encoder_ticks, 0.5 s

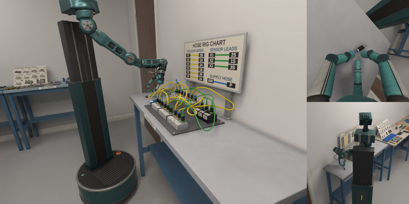R joints -57 43 43 -29 -107 -113, 320 324 932, -45 -33 -83, -84 46 28, 18, tips 0 -17 153, 15 9 153, -15 9 153. Torso joints 789. Base. Camera 1156 -603 1230, -63 71 -30, 76 65 -6
1404,2536,2537,1719,835,763,18,0,-17,153,15,9,153,-15,9,153,789,0,0,2048

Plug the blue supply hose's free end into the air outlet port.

1382,2503,2500,1716,912,769,18,0,-18,153,15,9,152,-15,9,153,789,0,0,2048
